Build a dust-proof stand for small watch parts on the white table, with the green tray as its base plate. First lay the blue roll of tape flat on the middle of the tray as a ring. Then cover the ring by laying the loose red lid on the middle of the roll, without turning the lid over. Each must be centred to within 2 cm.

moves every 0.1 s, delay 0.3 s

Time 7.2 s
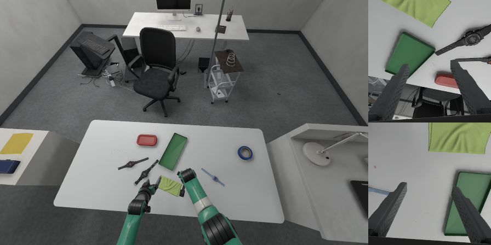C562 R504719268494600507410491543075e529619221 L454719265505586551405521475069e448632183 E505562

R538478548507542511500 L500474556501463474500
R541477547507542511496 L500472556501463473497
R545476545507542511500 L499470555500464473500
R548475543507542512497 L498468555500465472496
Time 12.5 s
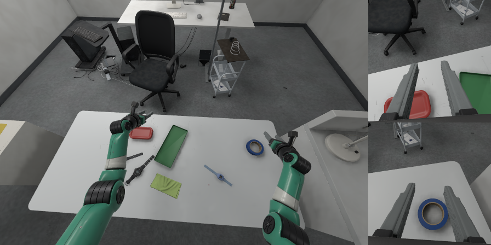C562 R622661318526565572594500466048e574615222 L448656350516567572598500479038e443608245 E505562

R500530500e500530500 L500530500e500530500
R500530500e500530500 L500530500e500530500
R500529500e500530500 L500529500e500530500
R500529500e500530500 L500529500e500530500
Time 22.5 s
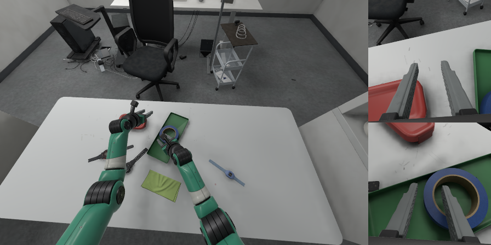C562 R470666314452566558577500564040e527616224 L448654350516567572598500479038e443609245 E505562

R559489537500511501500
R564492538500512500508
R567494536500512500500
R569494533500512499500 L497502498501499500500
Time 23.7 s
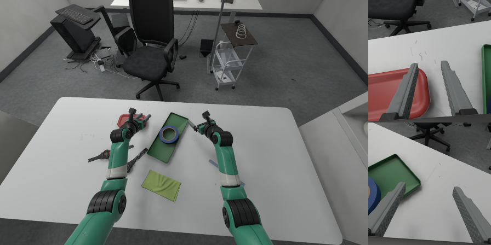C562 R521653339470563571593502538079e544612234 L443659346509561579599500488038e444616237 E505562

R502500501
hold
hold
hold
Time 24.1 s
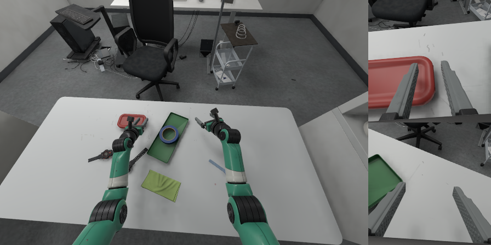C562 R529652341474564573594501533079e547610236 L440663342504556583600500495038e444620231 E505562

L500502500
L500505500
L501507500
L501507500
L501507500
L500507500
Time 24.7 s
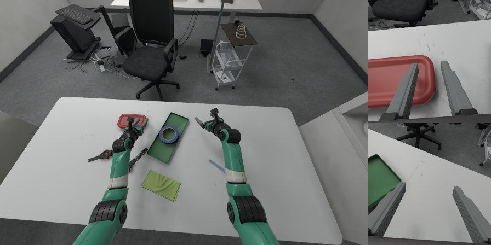C562 R529652341474564573594501533079e547610236 L440663342504556583600500495038e444620231 E505562

L500507500
L500507500
L500506499
L500506499
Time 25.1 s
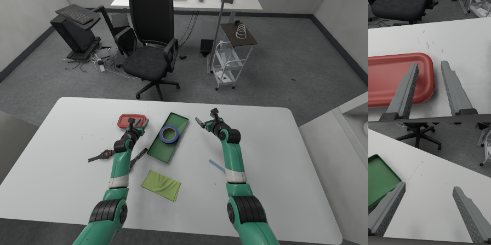C562 R529652341474564573594501533079e547610236 L440666342504556583600500495038e444620231 E505562

L500505500
L500505500
L500500499500500500500
hold
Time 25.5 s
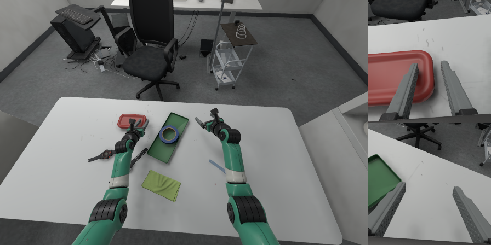C562 R529652341474564573594501533079e547610236 L440667342504556583600500495038e444620232 E505562

hold
hold
hold
hold
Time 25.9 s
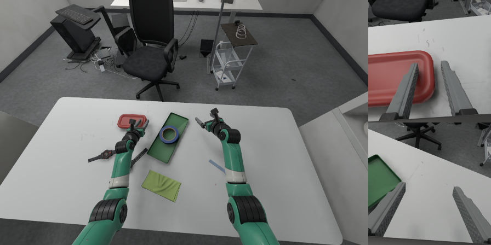C562 R529652341474564573594501533079e547610236 L440667342504555583600500495038e444620232 E505562

hold
L501499500500500500462
hold
hold
L500500500
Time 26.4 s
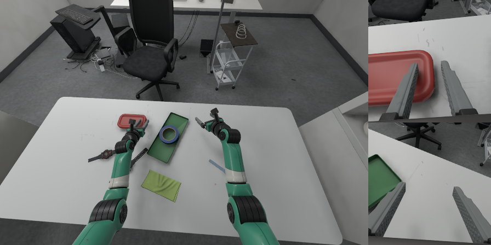C562 R529652341474564573594501533079e547610236 L440667342504556583600500495038e444620232 E505562

hold
hold
hold
hold
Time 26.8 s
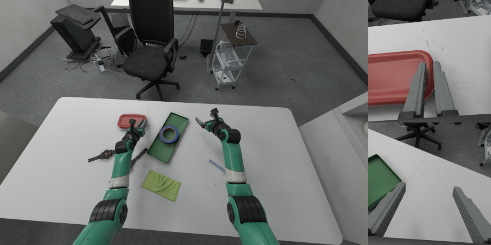C562 R529652341474564573594501533079e547610236 L440667342504556583600500495011e444620231 E505562

L500489500
L500478500501500499500
L504466499502501499500
L511462496503503499500
L527466490503506500500
L543475483502510500500
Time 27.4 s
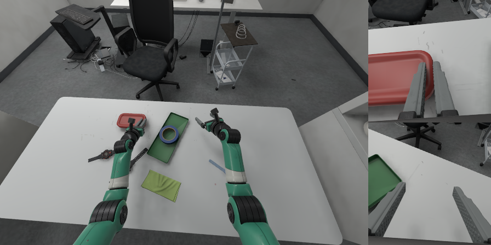C562 R529652341474564573594501533079e547610236 L440664342504555583600500495011e444621231 E505562

L558485477502513500500
L567493473501515500500
L571497469501517499500
L572499465501517499500
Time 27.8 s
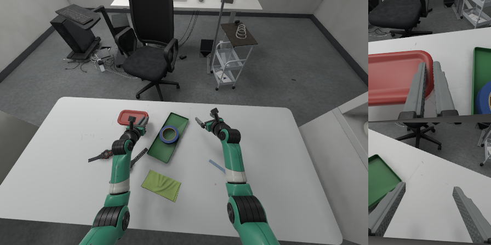C562 R529652341474564573594501533079e547610236 L449653339510553584599500489011e446623227 E505562

L571500460501518499500
L569500456502518499500
L566500455502518499500
L561501456501517499500
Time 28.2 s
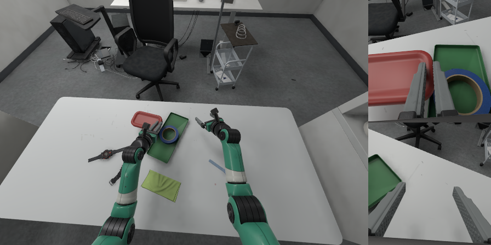C562 R529652341474564573594501533079e547610236 L470652330524552582596500472011e450627220 E505562

L547509465498514500500
L532518476496510502500
L517525487495506502500
L507525494496503502500
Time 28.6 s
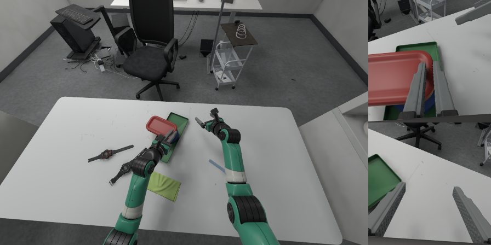C562 R529652341474564573594501533079e547610236 L491652316539551577589500455011e453630211 E505562

L503520497497501502500
L500515499
hold
hold
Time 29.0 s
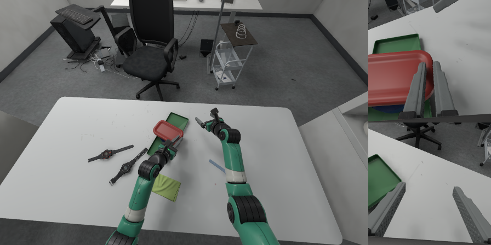C562 R529652341474564573594501533079e547610236 L497659311543555572586499449011e454630209 E505562

hold
hold
L500501500
L500502500500500500516
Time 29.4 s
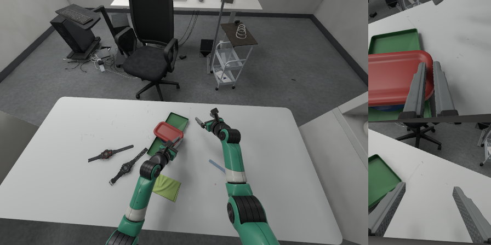C562 R529652341474564573594501533079e547610236 L497662311542556571586500449011e454630209 E505562

hold
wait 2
L500499499
L499491497502500499500
L497483493503500498509
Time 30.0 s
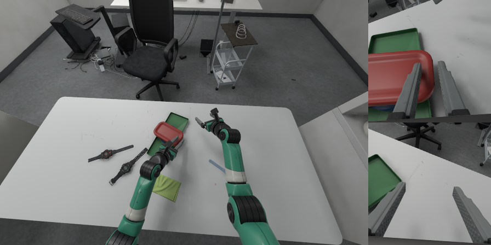C562 R529652341474564573594501533079e547610236 L497663311542556571586500449027e454630209 E505562

L496474483505501496500
L496471472507503495520
L499473457507506495500
L501478445507509495523
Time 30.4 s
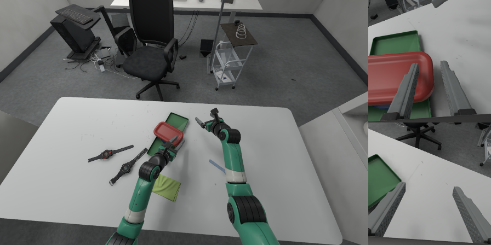C562 R529652341474564573594501533079e547610236 L496660310543554572586500449036e453630208 E505562

L503482439506511496500
L504485439506511496510
L504488449505509497500
L503491462504507497500
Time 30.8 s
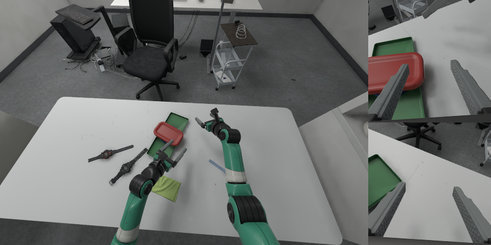C562 R529652341474564573594501533079e547610236 L496651297550547573583499444073e450632196 E505562

L502495477
hold
hold
hold
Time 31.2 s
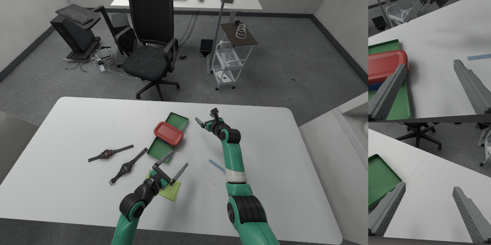C562 R529652341474564573594501533079e547610236 L497648281558541570577500436080e446632181 E505562

hold
hold
hold
hold
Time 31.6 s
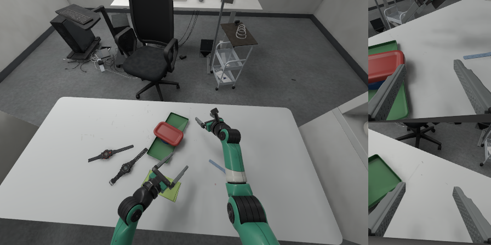C562 R529652341474564573594501533079e547610236 L497647280559540570576500435080e446632178 E505562

hold
hold
hold
hold
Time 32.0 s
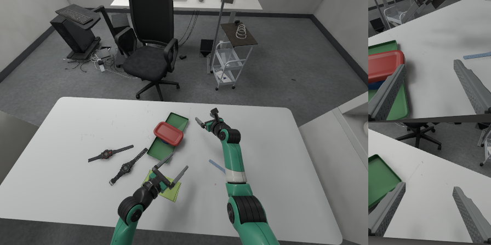C562 R529652341474564573594501533079e547610236 L497648279559541570576500435080e446632178 E505562

hold
hold
hold
hold
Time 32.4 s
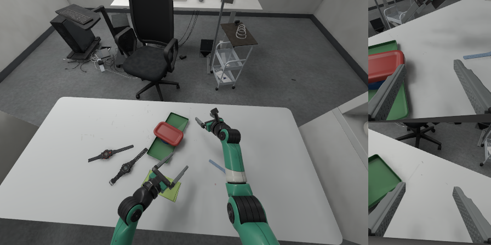C562 R529652341474564573594501533079e547610236 L497648279559541570576500435080e446632178 E505562

done
